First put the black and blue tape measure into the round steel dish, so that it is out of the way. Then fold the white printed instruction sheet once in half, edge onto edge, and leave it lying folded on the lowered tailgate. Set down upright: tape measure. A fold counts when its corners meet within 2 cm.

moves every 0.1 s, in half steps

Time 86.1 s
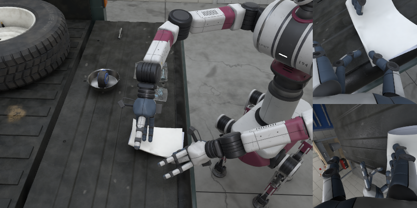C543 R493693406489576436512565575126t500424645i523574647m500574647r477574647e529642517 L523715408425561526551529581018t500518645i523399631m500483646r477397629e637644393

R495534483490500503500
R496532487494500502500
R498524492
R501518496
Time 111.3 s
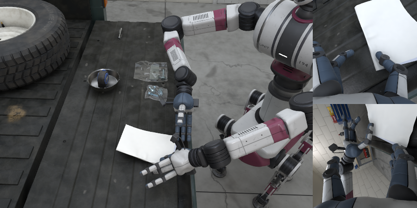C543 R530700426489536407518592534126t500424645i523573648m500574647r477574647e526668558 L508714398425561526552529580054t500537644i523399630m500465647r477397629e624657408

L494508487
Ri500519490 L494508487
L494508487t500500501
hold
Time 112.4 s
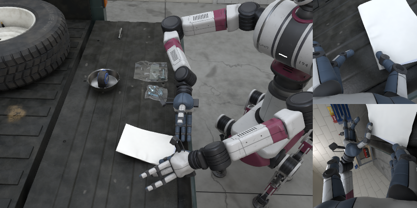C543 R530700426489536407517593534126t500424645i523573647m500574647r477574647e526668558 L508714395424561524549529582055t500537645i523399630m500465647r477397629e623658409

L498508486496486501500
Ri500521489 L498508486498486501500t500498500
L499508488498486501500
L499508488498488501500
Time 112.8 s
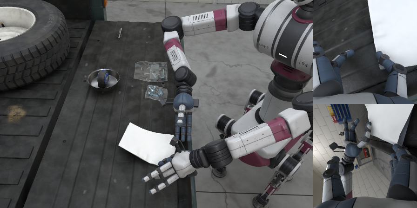C543 R530700426489536407517593534126t500424645i523574646m500574647r477574647e526668558 L508714393422561516541529587054t500537645i523399630m500465647r477397629e625654405

L499508488498490501500t500498500
L499508490
hold
hold
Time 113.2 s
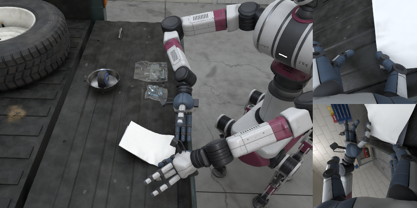C543 R530700426489535407517593533126t500424645i523574646m500574647r477574647e526669558 L508714392421560513537529588054t500537645i523399630m500465647r477397629e626652405

hold
Ri500520490
hold
hold
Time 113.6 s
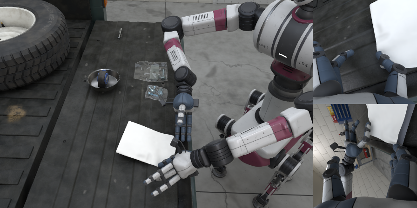C543 R530700426489536407517593533126t500424645i523574646m500574647r477574647e526668558 L508714392421560513537529588054t500537645i523399630m500465647r477397629e626652405

hold
hold
L497506497
hold
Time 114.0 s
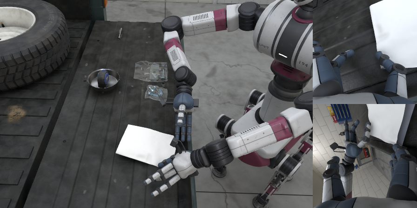C543 R530700426489536407517593534126t500424645i523574647m500574647r477574647e526668558 L508714392421560513537529588054t500536645i523399630m500465647r477397629e626652405

hold
hold
R499504498i500520490
R501492498e502502501
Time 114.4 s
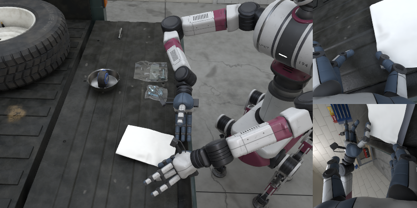C543 R530700426489536407517593534126t500424645i523575646m500574647r477574647e526668558 L508714392421560513537529588054t500536645i523399630m500465647r477397629e626652405

R504474501
R508460506501500498500i500514492
R499454513511500501500i500501499
R488458522520498505500i500488507 L499506498498498501500
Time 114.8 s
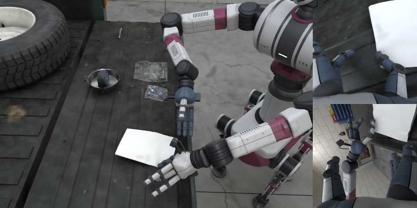C543 R530692427489538408518592536126t500424645i523592638m500574647r477574647e525662559 L508714392421560513537529588053t500535645i523399630m500465647r477397629e625652405

R476458534529498506500i500484508 Lt500501500
R470458542533498505500i500486507
R472458539533498505500
R476464534529498506500
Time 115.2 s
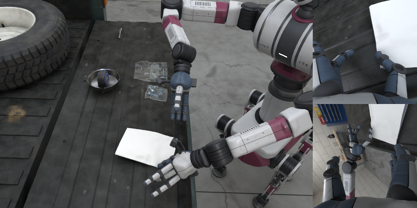C543 R525683435488556418513583555126t500424645i523576646m500574647r477574647e524643561 L508714391421560512536530588053t500535645i523399630m500465647r477397629e626652405

R480474526524498504500 Lt500502500
R487482518517498501500i500499500
R493492510
R499500502502500501500
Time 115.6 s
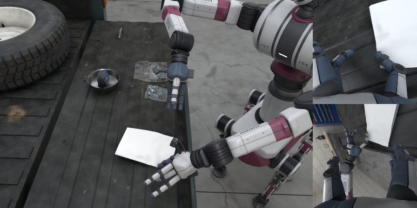C543 R522678440488565425510576565126t500424645i523574647m500574647r477574647e524637562 L508714391421560512536530588053t500535645i523399630m500465647r477397629e626652405

Lt500503500
R499502498
hold
L499502502t500509500m500494500
L499486502t500520500m500486500
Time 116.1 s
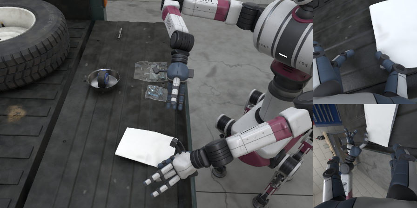C543 R522679440487566426510576565126t500425645i523574647m500574647r477574647e524637562 L508714391421560512536530589054t500536644i523399630m500464647r477397629e626652405

L501470502t500528499m500478500
L503454503t500537496m500474500
L506450507500504500500t500530498m500476500e511460487
L510444512499510498500t500518500m500481499e516462483
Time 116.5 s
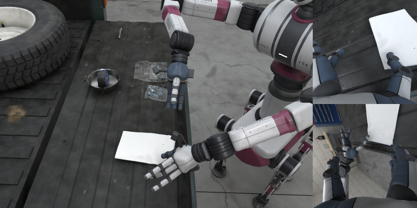C543 R522678440487565425510576565126t500425645i523574647m500574647r477574647e524637562 L508705392421560512537530588116t500570644i523399630m500437647r477397629e627644403

L515438516499516498500t500505501
L521432521500520500500t500500501
L523436523500520500500t500499501
L518450518500516500500
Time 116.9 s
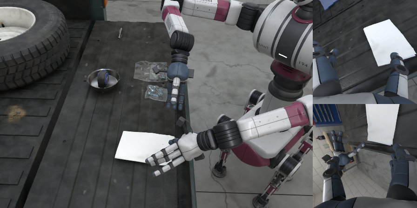C543 R522678440487565425510576565126t500425645i523574647m500574647r477574647e524637562 L512692396424561521547531583126t500576645i523399630m500426646r477397629e632635399

L510468514500510500500
L506486507t500499500
hold
hold
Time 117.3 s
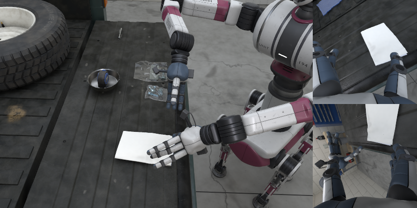C543 R522679440488566426510576565126t500425645i523574647m500574647r477574647e524637562 L514687398424561525551531580126t500575645i523399630m500426646r477397629e634632398

hold
hold
hold
hold
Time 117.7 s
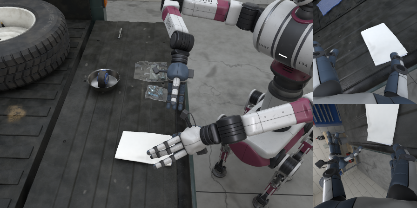C543 R522679440487566426510576565126t500425645i523574647m500574647r477574647e524637562 L514687398424561525551531580126t500575645i523399630m500426646r477397629e634632398

hold
hold
hold
hold
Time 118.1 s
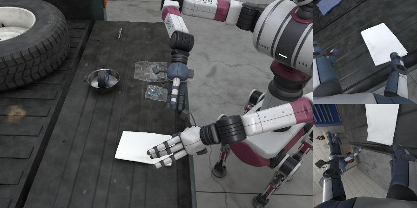C543 R522679440488566426510576565126t500425645i523574647m500574647r477574647e524637562 L514687398424561525551531580126t500575645i523399630m500426646r477397629e634632398

done
